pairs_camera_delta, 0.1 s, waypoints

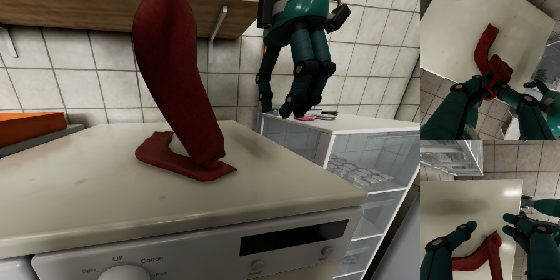R 110 -56 223, 1 95 31, 20 30 -93, 45, tips 0 -32 146, 12 31 147, -12 30 146. L -52 -171 151, -5 81 59, 84 -29 47, 0, tips 0 9 145, 12 -3 147, -12 -3 146. Base. Head -10 18. Camera 119, 0 -95 -31

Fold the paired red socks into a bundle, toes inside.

R: position x=+0 y=-1 z=+0 rotation rx=+0.0 ry=-0.3 rz=+0.3 grip=+1 thumb thumb_x=+0 thumb_y=+0 thumb_z=+0 index index_x=+0 index_y=-1 index_z=+0 middle middle_x=+0 middle_y=+0 middle_z=+0 | L: position x=+15 y=-12 z=-22 rotation rx=-0.5 ry=-0.8 rz=-0.8 thumb thumb_x=+0 thumb_y=-26 thumb_z=-16 index index_x=+0 index_y=+24 index_z=-14 middle middle_x=+0 middle_y=+19 middle_z=-11 | base forward=+0 left=+0 turn_left=+0.0 | head pan=+0.3 tilt=-0.6
